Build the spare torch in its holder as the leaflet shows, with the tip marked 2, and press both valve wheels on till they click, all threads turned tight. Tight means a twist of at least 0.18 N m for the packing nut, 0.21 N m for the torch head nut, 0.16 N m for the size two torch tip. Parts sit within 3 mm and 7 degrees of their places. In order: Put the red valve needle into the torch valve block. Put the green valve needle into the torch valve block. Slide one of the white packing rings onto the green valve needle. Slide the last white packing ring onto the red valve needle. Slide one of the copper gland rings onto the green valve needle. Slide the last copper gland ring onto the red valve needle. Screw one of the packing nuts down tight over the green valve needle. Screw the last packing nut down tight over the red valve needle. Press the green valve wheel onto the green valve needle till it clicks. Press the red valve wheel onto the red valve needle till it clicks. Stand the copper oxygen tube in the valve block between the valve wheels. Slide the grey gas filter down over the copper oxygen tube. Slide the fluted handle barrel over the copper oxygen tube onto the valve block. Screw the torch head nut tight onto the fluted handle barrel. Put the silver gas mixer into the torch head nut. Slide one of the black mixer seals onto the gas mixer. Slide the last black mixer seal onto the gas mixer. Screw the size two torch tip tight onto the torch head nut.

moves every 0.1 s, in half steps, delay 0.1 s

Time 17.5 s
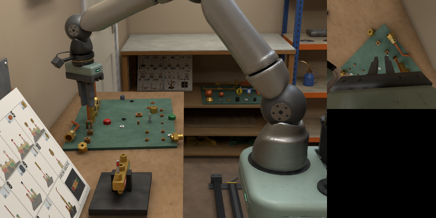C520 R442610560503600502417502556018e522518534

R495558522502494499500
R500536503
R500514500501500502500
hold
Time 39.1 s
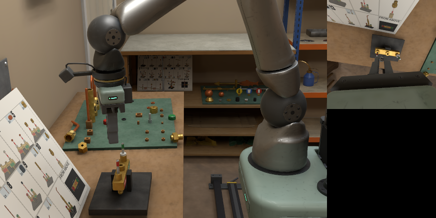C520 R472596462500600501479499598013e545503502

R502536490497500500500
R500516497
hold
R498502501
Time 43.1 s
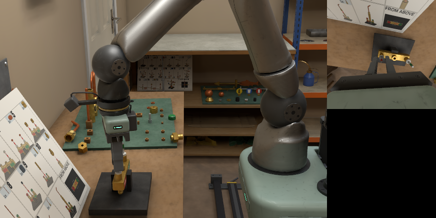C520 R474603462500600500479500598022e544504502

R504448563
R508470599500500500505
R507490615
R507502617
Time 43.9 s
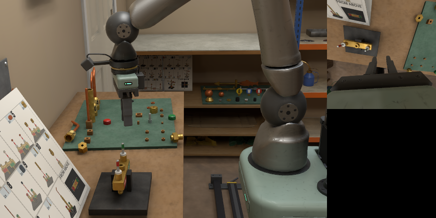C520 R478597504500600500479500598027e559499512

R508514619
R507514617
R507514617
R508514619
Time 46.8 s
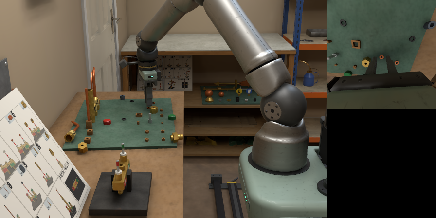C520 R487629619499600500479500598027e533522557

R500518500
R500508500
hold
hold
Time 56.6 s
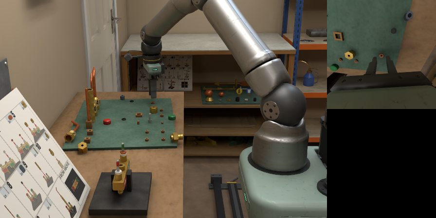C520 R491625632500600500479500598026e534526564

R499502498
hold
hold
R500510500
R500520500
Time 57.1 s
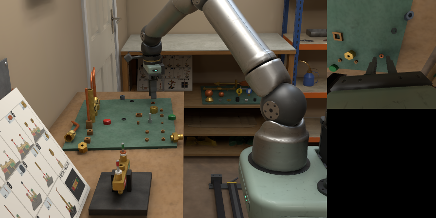C520 R491625632500600500479500598026e534526564

R500526500
R500524500
R500516500
R500508500
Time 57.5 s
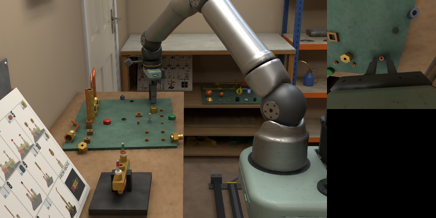C520 R491631632500600500479500598026e533528565

hold
hold
R500500500499500498474
hold
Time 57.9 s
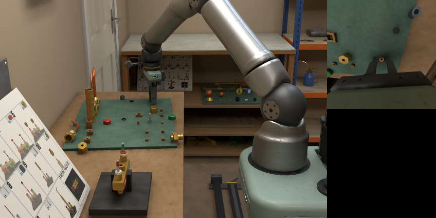C520 R491631632500600500479500598015e533528565

R500500500500500500500
hold
hold
hold
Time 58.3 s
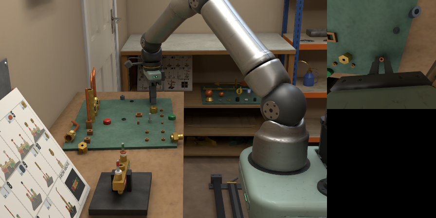C520 R491631632500600500479500598014e533528565

R499482498
R499462493
R498444466
R494438435
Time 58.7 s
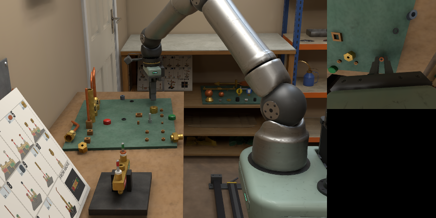C520 R491622627500600500479500598014e535524561

R490444408
R489458391
R490466382
R490470379
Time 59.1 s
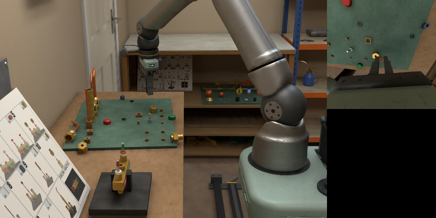C520 R488614606500600500479500598014e540512545

R488474379
R488476379
R490478379
R490480379
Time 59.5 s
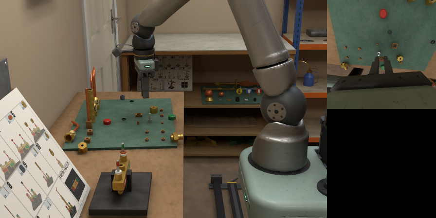C520 R485608579500600500479500598014e547504531

R488480379
R488478379
R489478378
R489480378
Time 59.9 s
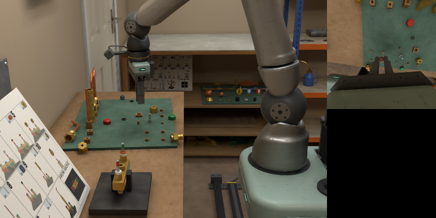C520 R482604552500600500479500598014e554500521

R488480379
R488478379
R489478378
R490480379
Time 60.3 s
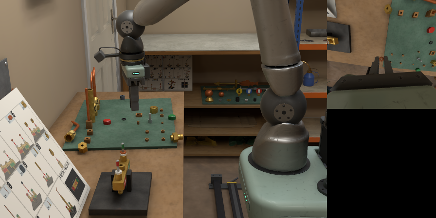C520 R479599525500600500479500598014e559499514

R488480379
R488480379
R488482379
R489484378
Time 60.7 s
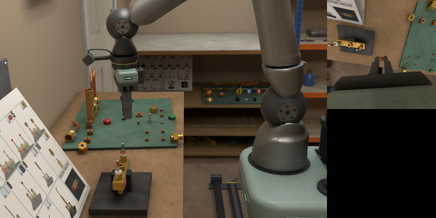C520 R476594498500600500479500598014e558499510

R488486376
R488490376
R489502381
R490518392
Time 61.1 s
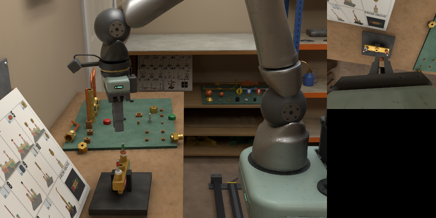C520 R473593471500600500479500598014e550501505

R494536428
R497548464
R498536488
R499516498
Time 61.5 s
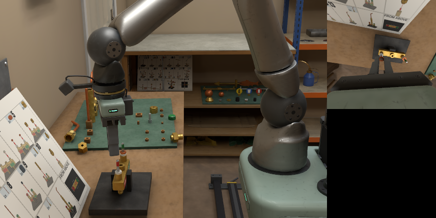C520 R472601461500600500479500598014e543504501

R501504502
hold
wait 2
R504502502
R507504502
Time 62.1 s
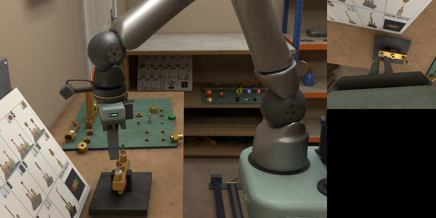C520 R472602461500600500479500598014e543504501

R508504501
R507504502
R506506501
R503508500
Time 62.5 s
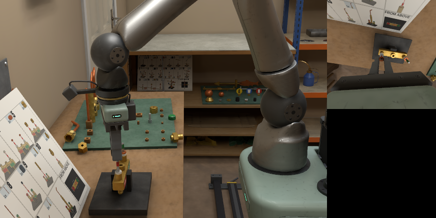C520 R474603461500600500479500598014e544503501

R500510500
R500510500
R500510500
R500510500
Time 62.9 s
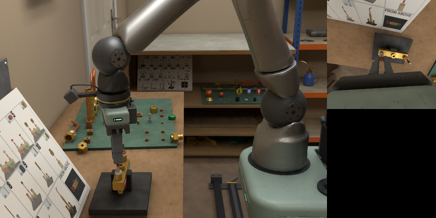C520 R474605461500600500479500598014e543504501

R500510500
R500510500
R500510500
R500510500
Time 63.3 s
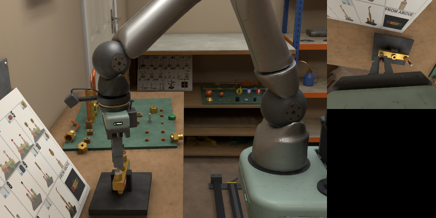C520 R474607461500600500479500598014e542504501

R500510500
R500508500
R500508500
R500510500
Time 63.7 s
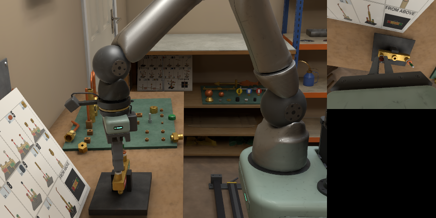C520 R474609461500600500479500598014e541505501

hold
hold
hold
R500500500500500500510
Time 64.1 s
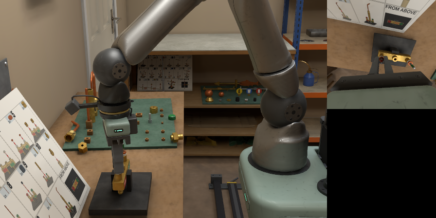C520 R474610461500600500479500598014e541505500

R500500500500500500508
hold
hold
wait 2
R500480500
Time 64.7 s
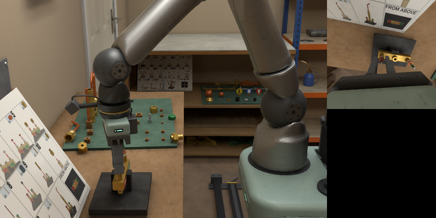C520 R474610461500600500479500598022e541505500

R500458503
R502438519
R504434540
R505452576500502500500
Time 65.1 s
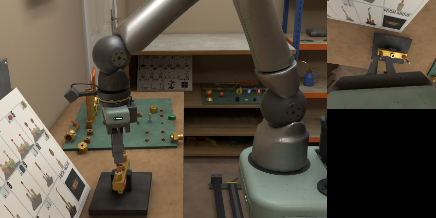C520 R474600464500600500479500598022e548502503

R503476606500504500518
R496494619500504500500
R491504620502504499500
R486510619502504499500
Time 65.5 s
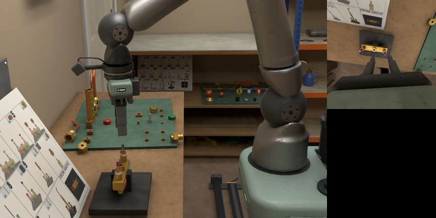C520 R475595487500600500482500598040e555500509

R484510618500504500500
R486512619500506500500
R488514620502506499500
R491514620503506500500
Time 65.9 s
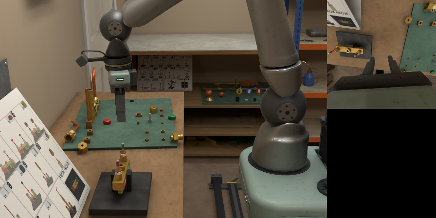C520 R472598514500600499485501599040e553500514

R497514621501506502500
R507514620501506502500
R513514618500506500500
R521512616500506500500
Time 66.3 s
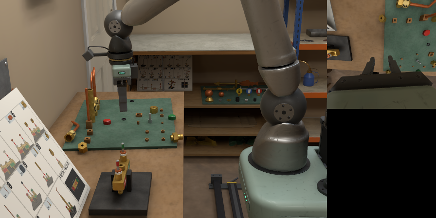C520 R473601540500600500490500599040e550501520

R529514616500506500500
R536514615503506500500
R539514615503506500500
R540516611
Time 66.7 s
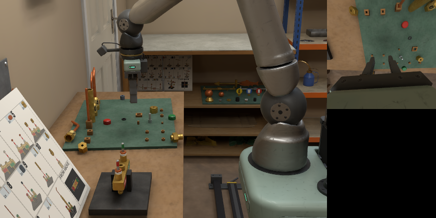C520 R480604566500600500494500600040e549503527

R539518610500504500500
R536522612500506500500
R532526613
R524538606
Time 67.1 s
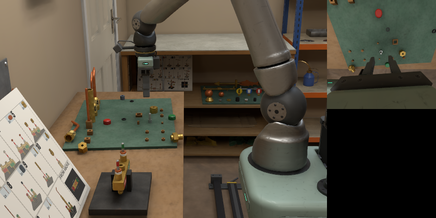C520 R489608591500600500498500600040e545506537

R514552591501504502500
R506558559
R503556526
R501536507502500499500
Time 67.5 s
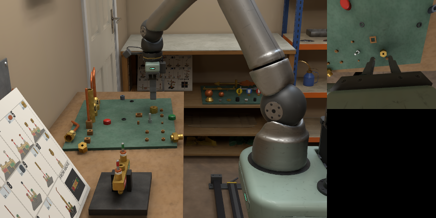C520 R492620607499600500499500600040e539513548

R498516501
R499504498
hold
hold
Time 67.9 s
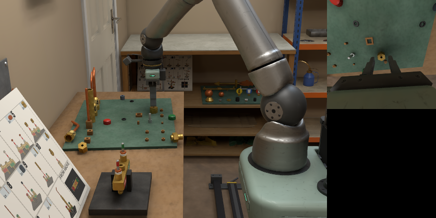C520 R492623608500600500499500600040e538514548

hold
R500512500500498500500
R500524500500496500500
R500532500
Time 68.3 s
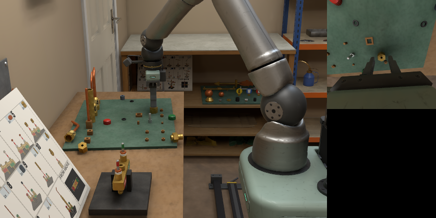C520 R492627608500600500498500600040e537515549

R500530500
R500520500
R500508500
R499502498
